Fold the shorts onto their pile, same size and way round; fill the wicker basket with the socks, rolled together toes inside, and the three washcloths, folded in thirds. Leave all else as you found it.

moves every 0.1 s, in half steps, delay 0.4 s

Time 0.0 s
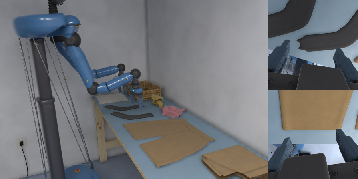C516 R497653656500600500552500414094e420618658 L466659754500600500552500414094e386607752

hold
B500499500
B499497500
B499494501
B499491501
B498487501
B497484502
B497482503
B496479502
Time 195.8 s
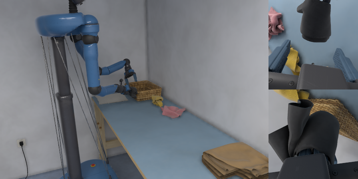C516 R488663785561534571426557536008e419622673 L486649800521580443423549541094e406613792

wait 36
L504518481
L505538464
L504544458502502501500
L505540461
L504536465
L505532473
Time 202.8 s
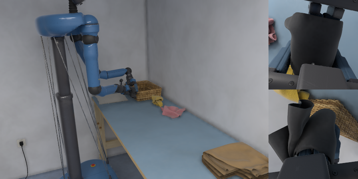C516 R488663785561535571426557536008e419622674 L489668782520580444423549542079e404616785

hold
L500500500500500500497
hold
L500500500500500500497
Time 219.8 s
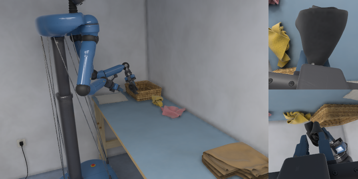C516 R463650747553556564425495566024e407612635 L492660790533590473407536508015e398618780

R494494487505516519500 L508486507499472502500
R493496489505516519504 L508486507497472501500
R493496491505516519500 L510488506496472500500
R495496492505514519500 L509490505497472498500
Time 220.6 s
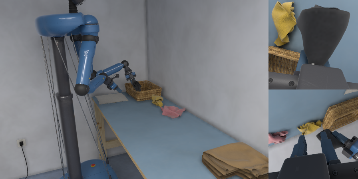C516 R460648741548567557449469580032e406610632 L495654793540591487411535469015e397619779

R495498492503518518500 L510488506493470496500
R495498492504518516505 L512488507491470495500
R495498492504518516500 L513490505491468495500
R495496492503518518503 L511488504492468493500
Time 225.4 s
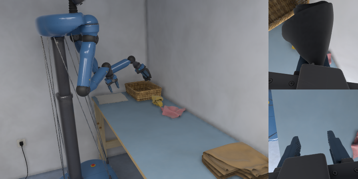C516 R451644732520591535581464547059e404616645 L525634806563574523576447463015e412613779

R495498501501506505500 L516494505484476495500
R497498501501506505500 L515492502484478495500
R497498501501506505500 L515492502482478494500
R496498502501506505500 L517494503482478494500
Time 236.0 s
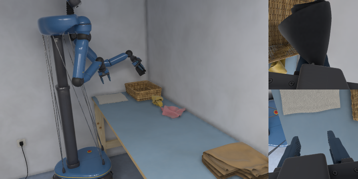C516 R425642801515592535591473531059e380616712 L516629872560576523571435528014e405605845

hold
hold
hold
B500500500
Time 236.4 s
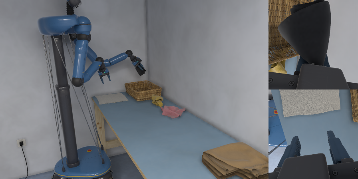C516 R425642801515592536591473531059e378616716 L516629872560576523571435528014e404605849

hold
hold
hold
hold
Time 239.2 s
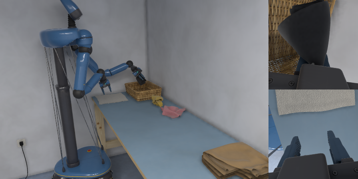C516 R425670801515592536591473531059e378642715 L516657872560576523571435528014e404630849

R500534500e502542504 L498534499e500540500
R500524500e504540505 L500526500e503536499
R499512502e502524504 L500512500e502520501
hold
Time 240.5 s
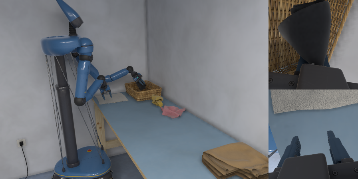C516 R425684801515592536591473531059e378658716 L516671872560576523571435528014e404646849

L540512515503500490500
L540516515503500490500
L537526515503500490500
L536534514502500492500
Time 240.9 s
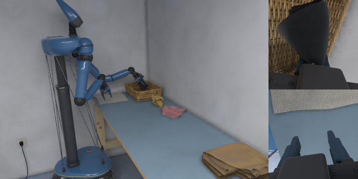C516 R425684801515592536591473531059e378658716 L522672874563573525568432527014e407644849

L531536514503500495500
L526532511503500495500
L513520505
hold
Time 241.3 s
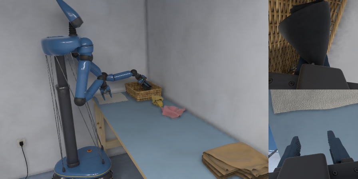C516 R425684801515592536591473531059e378658716 L531677877568569526564427525014e411640851

hold
hold
L500500500
hold
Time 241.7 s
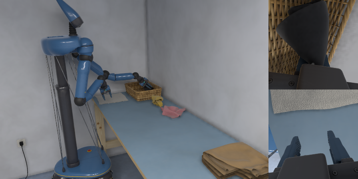C516 R425684801515592536591473531059e378658716 L536683879570566527562425524014e416636852

hold
hold
hold
hold
hold
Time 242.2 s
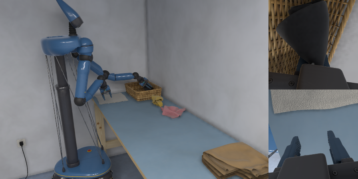C516 R425684801515592536591473531059e378658716 L536683879570566527562425524014e416636852

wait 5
L503510499500500496500
L504520500
L504524500500500496500
L502524501
L497524498
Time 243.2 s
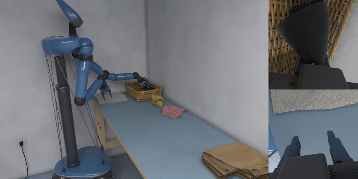C516 R425684801515592536591473531059e378658716 L536683879570566527562425524014e416636852

L490518497501498498500
L483514493
L479512492
L481512493
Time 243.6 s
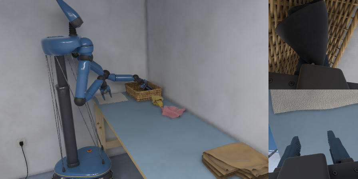C516 R425684801515592536591473531059e378658716 L536689879571565527560424524014e417635852

L487514495
L497512498
L502512501499500502500
L505512503
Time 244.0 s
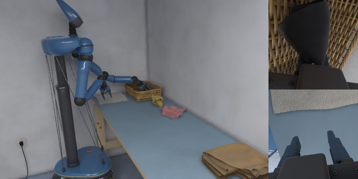C516 R425684801515592536591473531059e378658716 L533692878571564528560423524014e414638851

L505510503499500502500
L503504502
hold
hold
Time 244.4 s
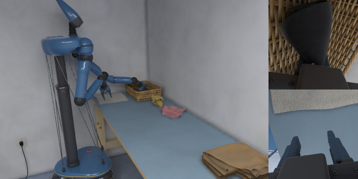C516 R425684801515592536591473531059e378658716 L532695877571565528560424524014e413639851

L500500500
hold
hold
hold
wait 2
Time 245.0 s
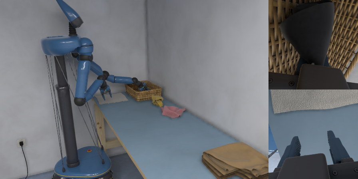C516 R425684801515592536591473531059e378658716 L533696878570565528561424524014e415637851

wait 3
L507500504499500502504
L512500507499500502510
L510498506
L503500502500500500511
L501496498
L499494497500500500511
L499494497
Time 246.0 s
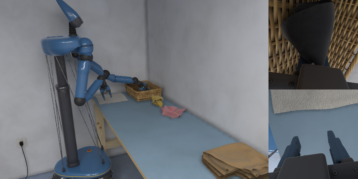C516 R425684801515592536591473531059e378658716 L534696879570566527561425524014e418634852

L498498499499500502506
L501496498
L501498498
L504496493
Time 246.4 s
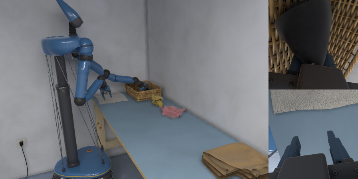C516 R425684801515592536591473531059e378658716 L535695879570566527561425524036e418633852

L505496487
L507498481
L508500475500500500503
L510498471499500502500
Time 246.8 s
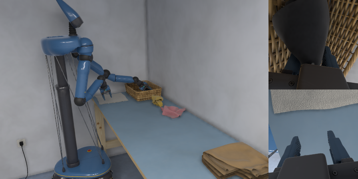C516 R425684801515592536591473531059e378658716 L535695878569567527562425524042e418634852

L510498471498500503504
L507498476
L504498481498500503504
L499488486497500505500
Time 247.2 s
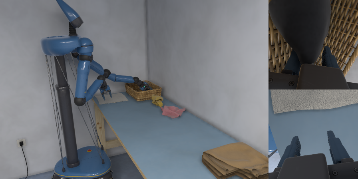C516 R425684801515592536591473531059e378658716 L536695874570567527562425524042e419632850

L492478486498500508506
L485468486497500510500
L482458487496500511504
L481460489496500511500
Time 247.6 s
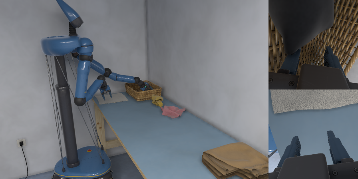C516 R425684801515592536591473531059e378658716 L538694869568568526564427525050e422629848

L485468491497500510500
L491484495
hold
L500500500
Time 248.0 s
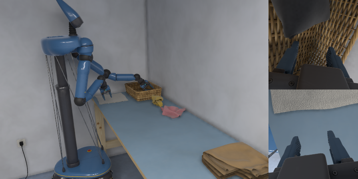C516 R425684801515592536591473531059e378658716 L535688866563574525569432527060e419632846

hold
hold
hold
R500496500 L500494500
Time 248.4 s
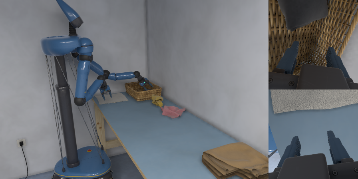C516 R425684801515592536591473531059e378658716 L533684865560577523571436528060e418634846

R500484500e500484500 L500482500e499486502
R500466500e500466500 L500468500e499468502
R500454500e502458501 L500454500e499458502
R498448499e502460504 L498446499e499460502
R497454501e502460501 L498452499e499460502
R499458502e502460501 L500460500e499460502
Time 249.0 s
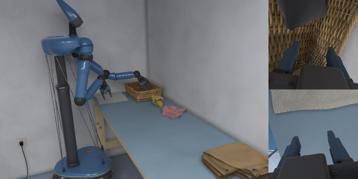C516 R425682801515592536591473531059e378657716 L533682865560577523571436528060e418633846

R500462500e500460500 L500462500e499460502
R500464500e498460499 L500462500e499460502
R500472500e496458495 L500472500e500460500
Re496474495 Le502474501
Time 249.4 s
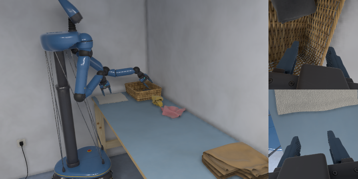C516 R425672801515592536591473531059e378648717 L533671865560577523571436528060e418624846

hold
hold
hold
hold
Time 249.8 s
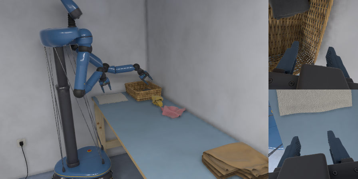C516 R425664801515592536591473531059e378639716 L533663865560577523571436528060e418615846

R499500502 L477496503498502503500
R499502506497500501500 L456494504496502507497
R499504509 L439496506497500510500
R498506511497500501496 L433494507497500510500
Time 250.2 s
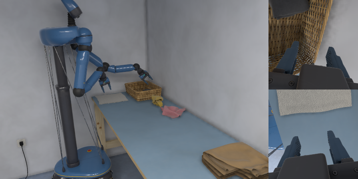C516 R425664801515592536591473531059e378638716 L533664865560577523571436528060e418614846

R498508511497502501500 L427496506496500511500
R500506512497502501495 L421496504495500513500
R499506513496500502500 L415494506495502516497
R499508513496500502500 L413494509495502516495
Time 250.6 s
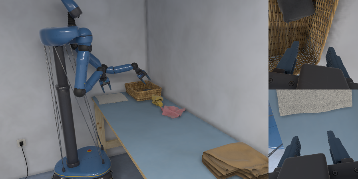C516 R425665802515593535591474531059e379639717 L525663865557580521574439529060e412620847

R499508513495502501500 L411496510494500515500
R499508513495502501500 L412498508494500515500
R499510513 L415498510495500516500
R498510515496500502497 L418500509496502514500
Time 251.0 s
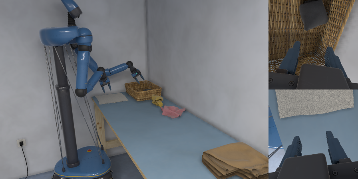C516 R425666805514594532592476531054e382640720 L508661867549585518580448530054e401628848

R498512515494500503500 L419502510496502514500
R498512515495502501500 L420506513496500514500
R498512515494502503500 L419510515496500514500
R500512516494500503500 L418512517496502514500
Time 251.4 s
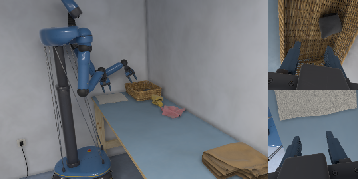C516 R425668808513595529592478531054e385641723 L489660869540590514585457531052e391634849

R499514518494500503500 L418514517498502515500
R499516518491500504500 L418518517498502515500
R499516518491500504500 L418520517498502515500
R498518520491502504500 L420522518499502513500
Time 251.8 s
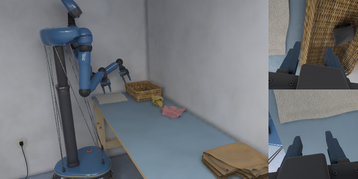C516 R424671811511596524593481531051e388643728 L471662871531594511589467532052e381638849

R499520518491502504500 L422524519501502514500
R499518518492500505500 L423524517499502513500
R497518517494500503500 L425524516499500513500
R498520515492502502500 L430526517500500512500
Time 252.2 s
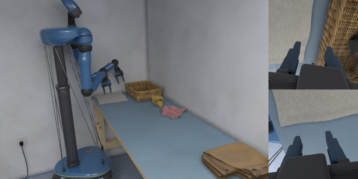C516 R424675815509598519594486532051e391644734 L453665875521597509592477530052e371642848

R498520515494502503500 L434528514498500511500
R498520515494502503500 L439528513499500509500
R499522513494502503500 L442532512499500509500
R498526511494502503500 L445538511498500508500
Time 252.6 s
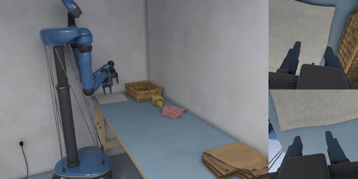C516 R424679819506599512594490532051e393644740 L436671879512599508595486529052e361643846

R497528512495502504500 L446546510499500506500
R497528512495502504500 L448550509499500506500
R498528511494502503500 L451550508499500506500
R498526511 L455548509500500504500
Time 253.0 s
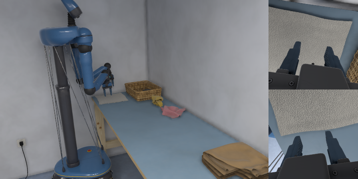C516 R424684822504600507595494531051e395644745 L423677882505600508595493529052e352644843

R498522508497500501500 L464540506500500504500
R498518503496500502500 L473530503
L487514502
L496504500
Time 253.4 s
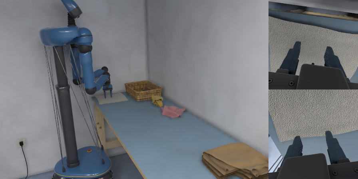C516 R423690825501600502595498530051e397644749 L411688884501600506596498529052e345644838

hold
R500500500
R500502500 L500500500
R500510500 L498508496497498501500
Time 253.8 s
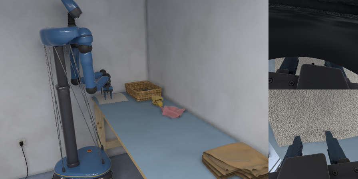C516 R423694826500600500596500530051e397644751 L405695885499600506596500529052e341644836

R499520502500498500500 L492520493
R499526502 L491524492498498499500
R500526500501498498500 L492524493498496499500
R500522500 L495522497
R500518500 L498518499
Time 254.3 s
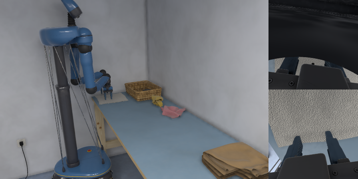C516 R423695826500600500596500530051e397644751 L405695885498600505595500530052e341643835

R500514500 L500512500
R500510500 L500510500
R500506500
hold
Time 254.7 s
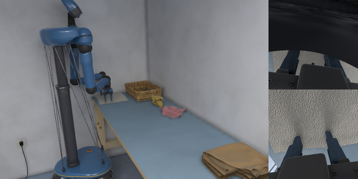C516 R423701826501600500595500531051e397644751 L403701884498600504595500532052e340643834

hold
R500506500500500500490 L500504500499500502490
R500504500500500500490 L500502500500500500490
R500504500500500500490 L500502500500500500490
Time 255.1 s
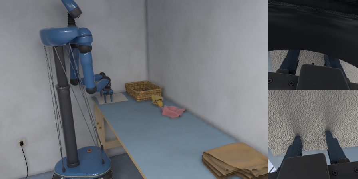C516 R423702826501600500595499531051e397644751 L403702884499600504595500532052e340643834

R500504500500500500490
R501504498500500500490
R501504498500500500490 L500502500500500500490
L500502500500500500490
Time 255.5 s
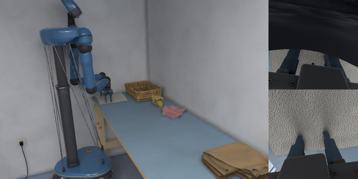C516 R423702826501600500595499531041e397644751 L403702884499600504595500532052e340643834

R500504500500500500492 L500502500500500500490
hold
L500502500499500502490
L500502500499500502490
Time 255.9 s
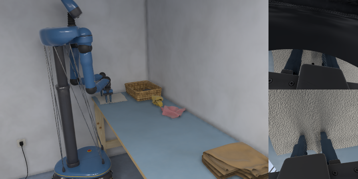C516 R423702826501600500595499531032e397644751 L403702884499600504595500532042e340643834

L500502500500500500497
hold
R499504497499500502503
R501504498499500502490 L500502500500500500490
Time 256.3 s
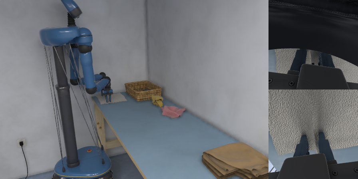C516 R423702826501600501595499531024e397644751 L404702884498600504595500532023e340643834

L500502500500500500490
L499502502500500500490
hold
R498504499500500500496 L500502500500500500496
